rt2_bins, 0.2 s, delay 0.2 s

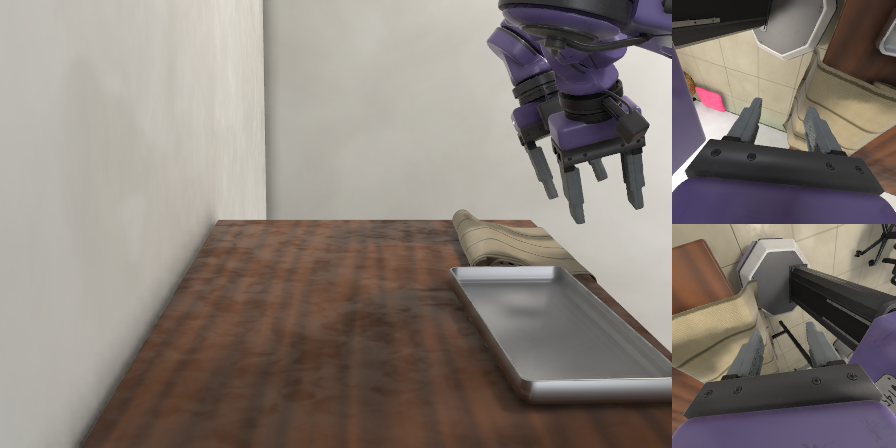R 269 -160 78, -40 19 -90, -91 -16 37, 59. L 243 -9 78, -20 -30 -93, 95 18 -27, 60. Base. Camera 352 1038 280, 20 -95 -22, -98 -21 0

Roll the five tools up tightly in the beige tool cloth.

0 160 125 126 131 105 128 23 157 142 125 132 111 128 23 128 128 128
